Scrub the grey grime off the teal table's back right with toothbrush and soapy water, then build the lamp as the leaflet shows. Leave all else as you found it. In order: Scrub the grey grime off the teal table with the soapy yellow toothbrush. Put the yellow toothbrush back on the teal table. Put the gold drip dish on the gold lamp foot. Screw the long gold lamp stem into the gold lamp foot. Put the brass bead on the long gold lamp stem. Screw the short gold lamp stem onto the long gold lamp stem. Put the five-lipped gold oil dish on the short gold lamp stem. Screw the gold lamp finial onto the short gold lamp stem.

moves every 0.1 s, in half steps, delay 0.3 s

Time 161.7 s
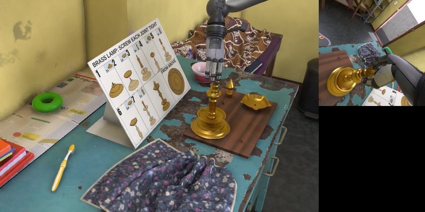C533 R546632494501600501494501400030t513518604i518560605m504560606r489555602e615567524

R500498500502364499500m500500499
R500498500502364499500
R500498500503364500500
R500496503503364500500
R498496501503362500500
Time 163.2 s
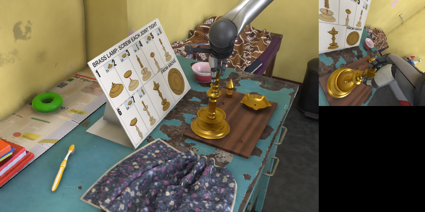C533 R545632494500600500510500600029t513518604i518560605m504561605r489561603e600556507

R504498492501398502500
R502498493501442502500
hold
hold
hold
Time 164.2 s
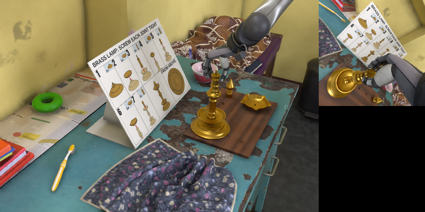C533 R545632492500600500417500555029t513518604i518560605m504561605r489561603e618558524

hold
R502498499
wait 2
Rt500508500i500496500m500496501r500495500
Rt499511499i500492498m500492497r500492498
Rt500515497i501492498m500492497r500492498
Rt500518496i500492498m500492497r500492497
Rt498518495i500492497m500492497r500492497
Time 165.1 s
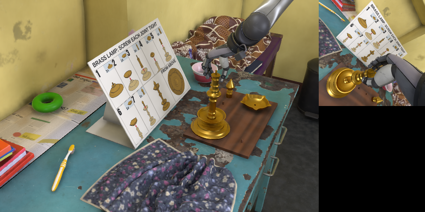C533 R545632493500600500417500555028t513519604i518559605m504560605r489560603e619558524

Ri500492497r501493497
Rt497517495r501493497
Ri499494498r501493496
Ri499495499r501493496
hold
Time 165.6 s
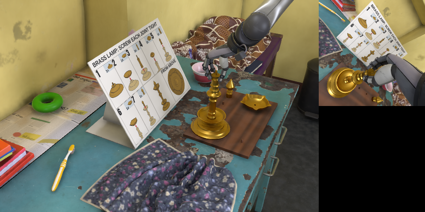C533 R545632492500600500417500555020t512523605i519553604m503557604r489547599e619558524

hold
R501498502500524500500t501517495
R500498503500550500500
R498500504502588499500e439482449
R498500504503616500500t499517495r501497498
R499500506503634500500t497517495r500498499
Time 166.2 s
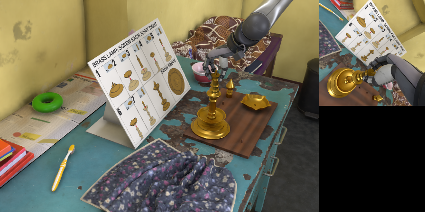C533 R545632492500600499421501561019t513523605i520552604m503557604r490544597e618558524

R499498506503642500500t496517495r500499499
R502498506502644499500
R504500505502644499500
R504500505502644499500
R506500505503642500500
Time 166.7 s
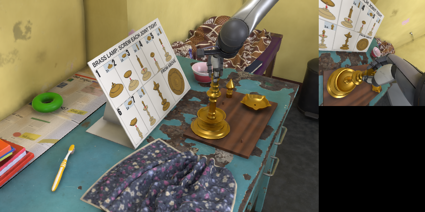C533 R545632494500600499500501600019t512522605i520552604m503556604r490543596e603555510

R507500502501642502500
R508500501500642500500
R508500501500644500500
R509500498500644500500
R508500497500644500500
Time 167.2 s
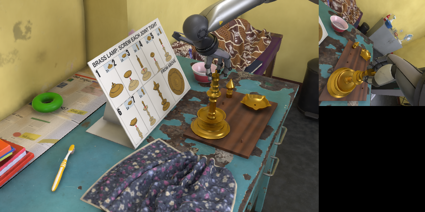C533 R545632495499600500588501547019t511523605i520552604m503557604r489544596e593563500

R508500497499642498500
R506500495499642498500
R505500494499642498500
R505500494500644500500
R502500493498644501500
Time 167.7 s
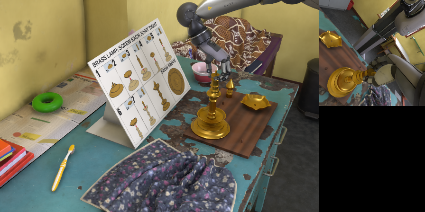C533 R547632495499600500583501444019t511523605i520552604m503557604r489544597e595569505

R501500492498644501500
R500500493498642501500
R498500494498634501500
R495500494497626502500t509515496i499497499m500493497
R495498494495598504500t512515497r501493497
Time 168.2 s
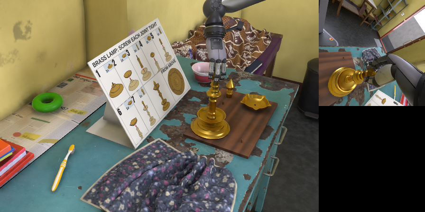C533 R548632494500600502490502400019t507523604i520551604m503558604r489546597e614567524

R497498492495558504500t514515497i499500500
Rt511515496m500493498
Rt505513496r502493496
Rt498509498m500495499
hold
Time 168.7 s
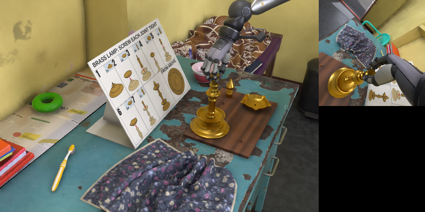C533 R547632493500600500426500433017t515525605i519550603m503558604r488547598e630568532

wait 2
Rt496506499m500497499r501495497
Rt499502500m500499500r500498499
Rt500499500i500501500m500501500r500501500
Rt500498500i500502500m500502500r500502500
Rt500497500i500504501m500503500r500503500
Rt500495500i500505501m500504500r500504500
Rt497485499i500514501m500512500r499514503
Rt496479499i499522501m500519501r500525503
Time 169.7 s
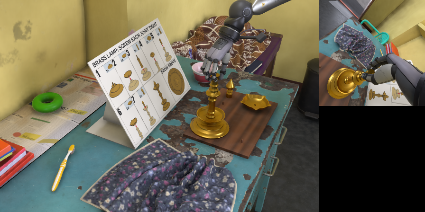C533 R547632493500600500425500434017t519525605i519552604m503558604r489548598e630568532

Rt495474500i499528501m500524502r501527505
R502498499t497474497i499527496m500527496r501528500
Rt498476493i499524491m500527490r501525495
Rt497477488i499524486m500522487r500527488
Rt497481488
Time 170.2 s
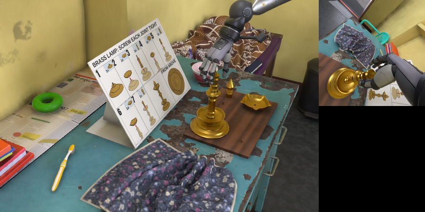C533 R547632493500600500425500434059t515505605i519575606m503577606r489572602e630569532

Rt500487490i500511492m500508494r500512493
Rt501494495r500507495
hold
Ri500501500
hold
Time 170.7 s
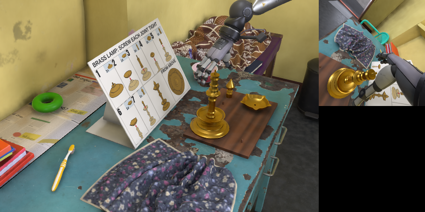C533 R547632493500600500425500434081t511472592i518607592m503607593r489606592e631569532

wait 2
R500496497502496499500
R498480501502466499500
R496462505502430499500
R502448509500398500500
R514442515500380500500
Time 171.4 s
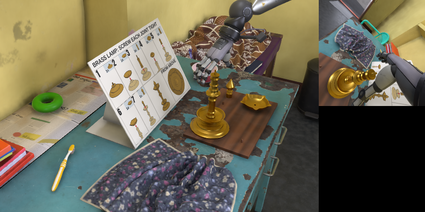C533 R547632493501600500426500432081t513470591i518609591m503609592r489610589e630569532

R531448522498370501500
R550466530498366501500
R562484536500364500500
R570496540502364499500
R570506540502364499500
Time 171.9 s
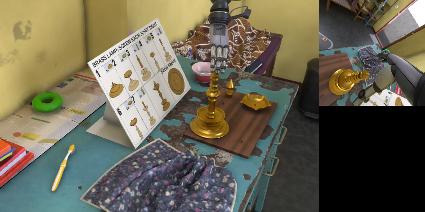C533 R550622497500600501498501400081t513470591i518609591m503609592r489610589e620564527

R569516538502364499500
R563530537502364499500
R558542534504366499500
R550554530503366500500
R545560526503364500500
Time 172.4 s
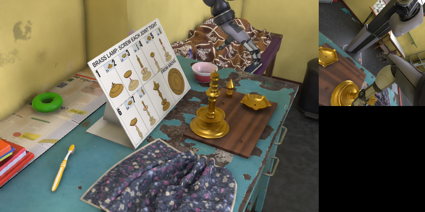C533 R564623505498600500585501447081t513470591i518609591m503609592r489610589e614563523

R541564524503364500500
R538566521501366502500
R537566520500366500500
R537566520500366500500
R537566519500366500500
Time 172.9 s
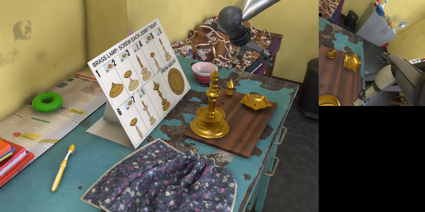C533 R575635512498600499589502545081t513470591i518609591m503609592r489610589e617564525

R536566518498366501500
R535568513498366501500e669632535
R535568513498366501500e690630509
R537566519501366502500
R539564525504366502500
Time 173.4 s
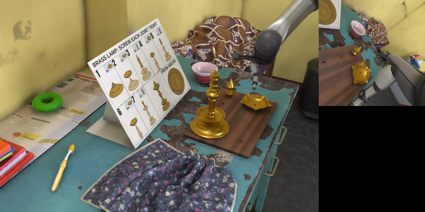C533 R582651516500600496507504600081t513470591i518609591m503609592r489610589e634575534

R538560527504366502500
R532552523502366503500
R522536519502392503500
R511518512501436504500
R502506506500474503500
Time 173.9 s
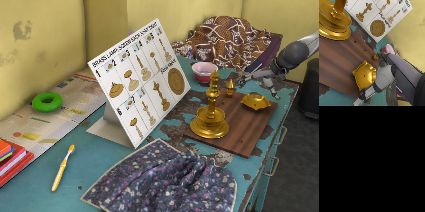C533 R590665520504600497418505558081t513470591i518609591m503609592r489610589e671592533

hold
hold
hold
hold
hold
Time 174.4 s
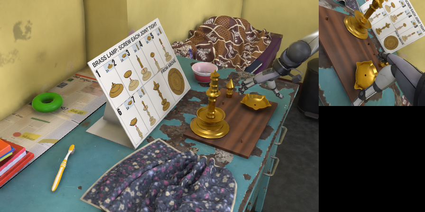C533 R592669522503600499403503522081t513470591i518609591m503609592r489610589e676585533

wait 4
R500500497
hold
hold
R499500498
hold
hold
R498520497
R499540496
R499548496
R499542498e486522501
R499524498e492518499
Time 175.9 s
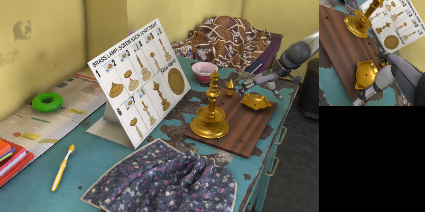C533 R592671522503600499403503523081t513470591i518609591m503609592r489610589e676585533

R499510498
R500502497
hold
hold
Rt494504503m500498503r498498503
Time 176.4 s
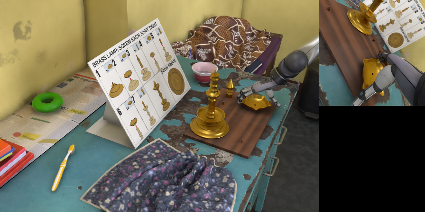C533 R592678522503600499403503523081t513470591i518609591m503609592r489610589e673589533

Rt494509507r499498503
Rt495514509m500494503r499493504
Rt496510506m499493503r498493504
Rt496515507m497497503r496492504
Rt497520507m498497503r496492504
Rt497520506m499497503r497492503
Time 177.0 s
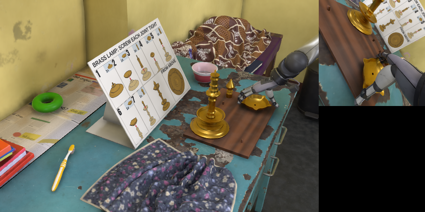C533 R592678522503600499403503523081t507480598i518609591m503605595r488605592e673589533

Rt498520503m500497503r497492503
Rt498521502m500497503r497492503
Rt498521502r498492503
Rm500497503
Rm501495503
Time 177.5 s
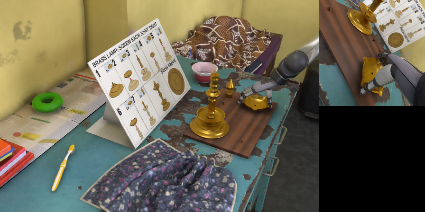C533 R592678522503600499403503523081t502499604i518609591m500602599r482597596e673589533

Rt498516501
R499496498r501492503
R499478498
R498454497
R487424490
R477402482
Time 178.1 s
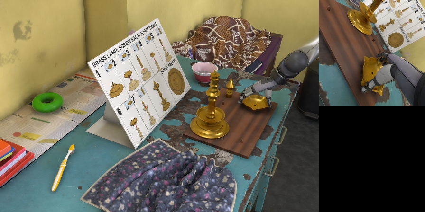C533 R592677522503600499403503523081t502502605i518609591m499603600r480598596e673589533

R461390472e498478501
R450384463
R442382456
R441382455
R441382455499498498500
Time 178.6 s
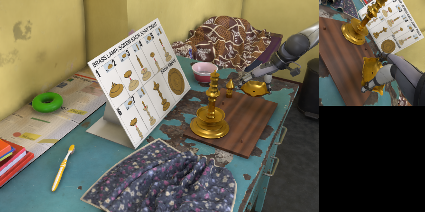C533 R588659519503600499403503523081t502503605i518609591m499603600r481598596e675583533

R441382455
R438386451498500501500
R433394448498500501500
R419418439
R405446431
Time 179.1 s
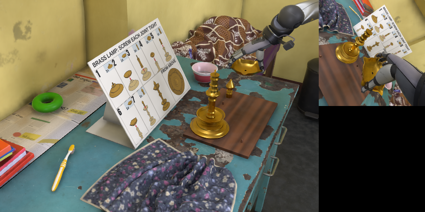C533 R575634509504600498403504522081t502503605i518609591m499603600r481598596e666582535

R399474426
R404492429
R428506444
R454514462
R478512481
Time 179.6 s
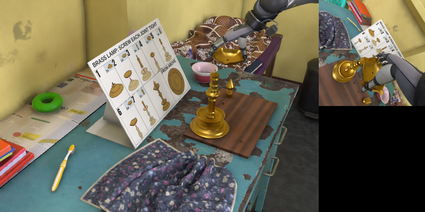C533 R556620496504600497403504522081t502503605i518609591m499603600r481598596e642578536

hold
hold
hold
hold
hold
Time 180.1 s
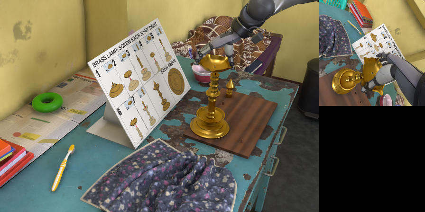C533 R547622490503600498403504522081t502503605i518609591m499603600r481598596e629576532

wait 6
R503496498
hold
hold
hold
R500498497
R500500497498500501500
R503502498
R503504498
R502504499
R500502497501500502500
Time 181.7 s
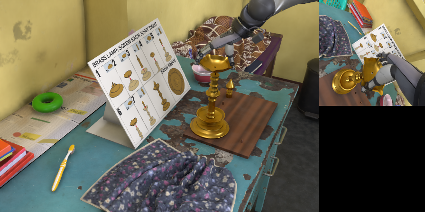C533 R548622490503600497403504522081t502503605i518609591m499603600r481598596e629576532

R500502497
hold
R502502499
R502502499
R502502499
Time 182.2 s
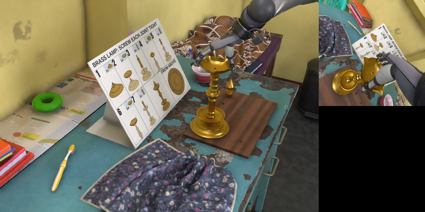C533 R548624489502600497403503522081t502503605i518609591m499603600r481598596e629576533

R502504499
R500506497
R500508497
R500508497
R500508497
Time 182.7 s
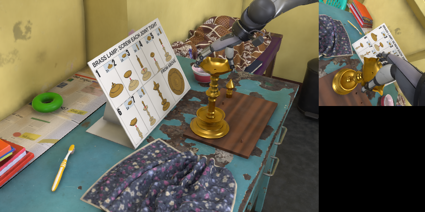C533 R548625490502600497403503522081t502503605i518609591m499603600r481598596e629576533

R502508499
hold
hold
hold
R500500497500500500500t499512501m501496502r500494502
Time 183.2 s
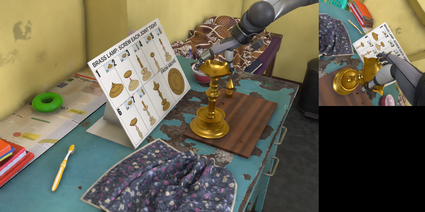C533 R548627490502600497403503522081t502503605i518609591m499603600r481598596e629576533

Rt499504501m500499501r500498501
R500498497t500499500i500501499m500501499r500501500
R502494499t500498499i500502498m500502498r500502499
R504474505t500498499m500503497r500503497
R509456516t500496499m500504497r500504497
R524458555501502502500t502484495m502508492r504509494
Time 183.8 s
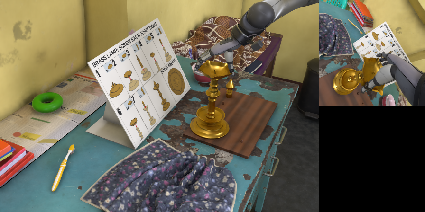C533 R548628490502600497403503522081t502501605i518609591m499604600r480599596e629577533

R541478594501504502500t505475489m503505494r506508495
R553504623501508502500t507476489m504502496r506506496
R557530632503508500500t507484490m503499499r505503498
R553562623503508500500t506492494i500499501r503500500
R549590611503506500500m501499500r502500500
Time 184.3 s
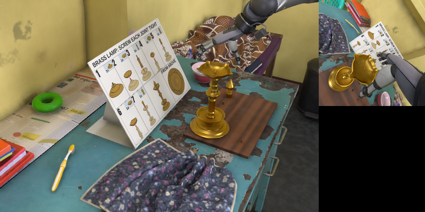C533 R551621498502600497403502523081t504488601i518611589m500611593r484608590e637577535

R543610600503506500500t502498498e557504499
R539616595503508500500i500499501r501500500
R536610588i500499501
R533596578503506500500
R527574560
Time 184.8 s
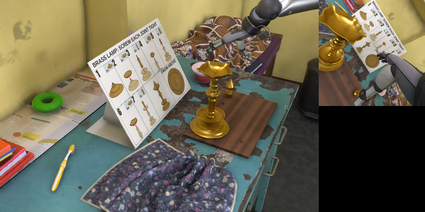C533 R562636524501600498404501528081t512471591i518610590m504610592r489610588e657582537

R520552540501504502500
R511528522
hold
R500502500
hold
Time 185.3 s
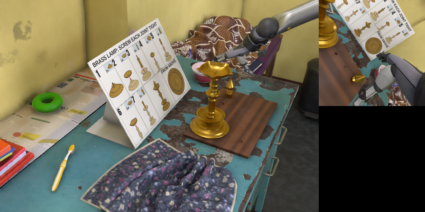C533 R569655541500600499405501532081t512470590i518609591m504610592r489610588e660581536

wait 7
R499500498
hold
hold
R499498498
hold
hold
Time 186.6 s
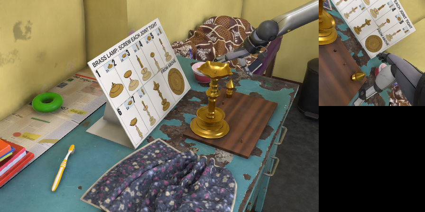C533 R569657542500600499405500533081t512470590i518609591m504610592r489610588e660582536

R500522497t500506506i500491507m500491507r500492506
R499548496t500511509i500487509m500488509r500489509
R499570498i500487509m500488509r500489509
R499576498t500507505i500487508m500487508r500488508
R499566498t501504502i500489506m500487505r500487506
R500550497t500504502i500487505m500487504r500486504
R500526497t500504502i500487502m500488501r500488502
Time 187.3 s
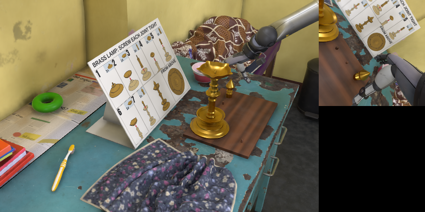C533 R569664542500600499406500533081t512479597i518598599m504600600r489601596e656582537

Rt500507504i500490501m500488501r500488500
Rt500507503i500489500m500488500r500488500
R502500499t500512503i500489500m500488500r500488500
Rt500511502m500495500r500495500
Rt500513501i500497500m500495500r500495500
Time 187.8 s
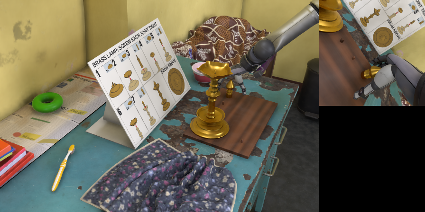C533 R569674542500600499405500533081t512486602i517579606m504581605r489582602e649583537

Rt500513500i500498500m500497500r500497500
Rt500511500
Rt500501500i500497500
Rt500507500i500494499m500496499r500499500
Rt500504500i500495500m500495500r500495500
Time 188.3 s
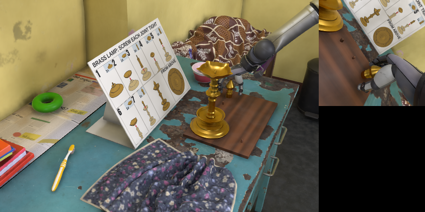C533 R569674542500600500405500533054t513503605i517569606m504569605r489570602e649583537

Rt500504500i500495500
Rt500504499i500496500m500496500r500495500
Rt500504500i500495500m500495500r500495500
Rt500505500i500495500m500495500r500495500
Rt500505500i500495500m500495500r500495500
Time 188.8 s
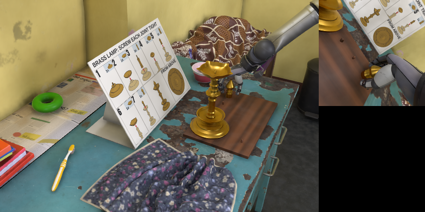C533 R569674542500600500405500533040t513511605i517563605m504564605r490565602e649583537

Rt500505500i500495500m500495500r500495500
Rt500505500i500495500m499495500r500495500
Rt500504500i500495500m499495500r500495500
Rt500505500i500495500m500495500r500495500
Rt500505500i500499500m500495500r500495500
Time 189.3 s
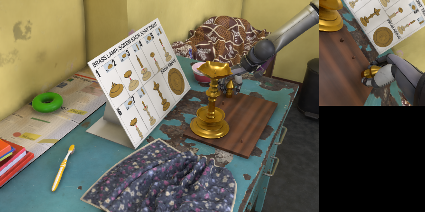C533 R569674542500600500405500533027t513517604i517556605m504557605r490558602e649583537

Rt500505500m500495500r500495500
Rt500503499i500497499m500499499r500493500
Rt501510497i500492498m500497498
Rt501514496i500490497m501496498
Rm501495498
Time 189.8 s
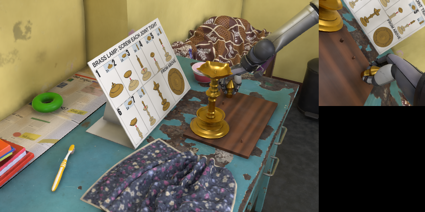C533 R569674542500600500405500533017t513523605i517552606m503552606r490551602e649583537

Rm501494498r500499500
Rm500494498
hold
hold
hold
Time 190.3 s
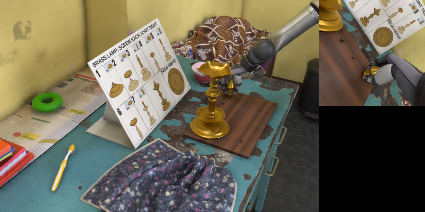C533 R569674542500600500405500533014t513524604i518550605m503552605r490545602e649583537

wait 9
R499486498
R499466498
R497438492t501514495i499491497
R493412480t501513496i499492498
R484394465t501514495i499492497
R477384450t501516495i499490497m501493497
R471382439t501518494i499489495
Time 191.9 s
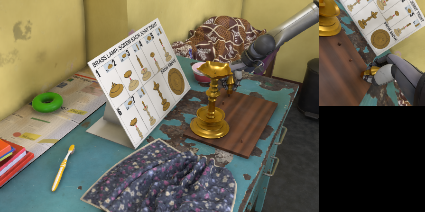C533 R569668541500600499406500533014t513525604i518550605m503552606r490545602e652582537

R469382436m500492497
R469382436i499489496
R469382436m500492496
R467384432
R466386428
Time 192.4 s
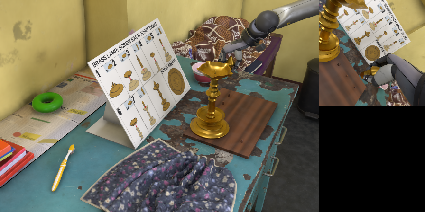C533 R563643530500600500406500533013t513525604i517549605m503551606r490545602e658582537

R460404417
R454430402
R447460393
R445482391
R453500405
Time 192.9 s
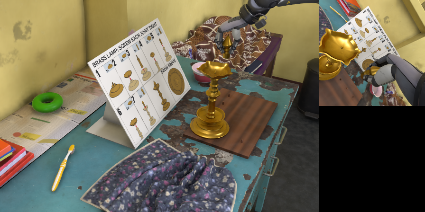C533 R556620515500600499405500533013t513525604i517549605m503551605r490545602e649580537

R468510431
R484514459
R494508482
hold
hold
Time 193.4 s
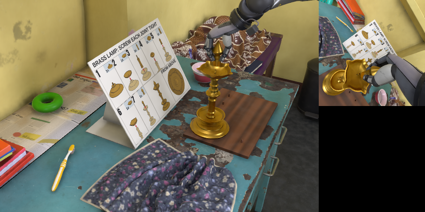C533 R545618495501600500406501533013t513525604i517549605m503551605r490545602e630575533

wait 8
R503496498
hold
hold
hold
hold
